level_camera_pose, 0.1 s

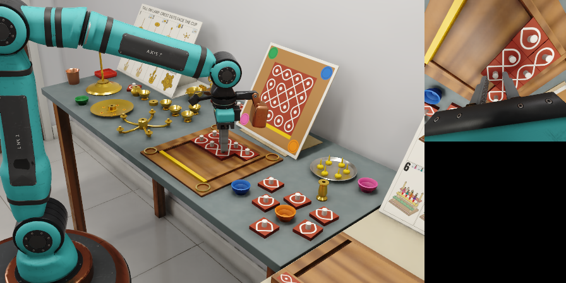R 30 656 1238, 0 100 0, -8 0 100, 32. Camera 703, 0 46 89, 100 0 0
R508664559500600500492500600032

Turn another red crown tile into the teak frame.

R513658552500600500516500599032
